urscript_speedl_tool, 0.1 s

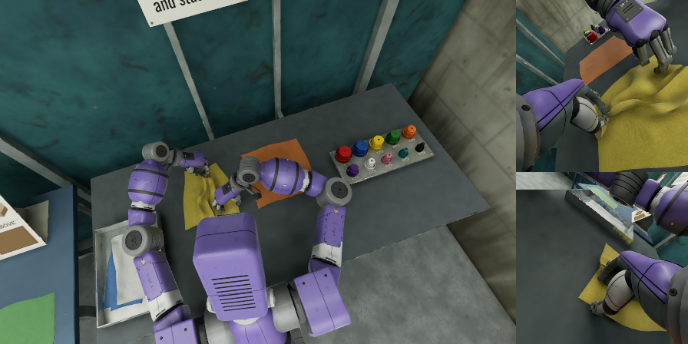R -181 971 373, 0 100 0, -95 0 -30, 45, tips 15 17 125, 24 76 126, 6 77 126, -10 40 66. L -300 956 508, 0 100 0, -95 0 -30, 0, tips 19 -45 121, 23 -59 124, 3 -46 123, -10 -43 56. Base. Camera 989, -7 88 47, 100 8 0

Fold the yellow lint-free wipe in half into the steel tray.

speedl(in_tool([0.001, 0.000, 0.007, 0.00, 0.00, 0.00]), a=5) # right
rq_move(136) # right
set_thumb([0.000, 0.000, 0.000]) # right
set_index([0.000, 0.000, 0.000]) # right
set_middle([0.000, 0.000, 0.000]) # right
set_ring([0.000, 0.000, 0.000]) # right
speedl(in_tool([0.000, 0.000, 0.000, 0.00, 0.00, 0.00]), a=5) # left
rq_move(255) # left
set_thumb([0.000, 0.000, 0.000]) # left
set_index([0.000, 0.000, 0.000]) # left
set_middle([0.000, 0.000, 0.000]) # left
set_ring([0.000, 0.000, 0.000]) # left
set_base([0.000, 0.000, 0.00])
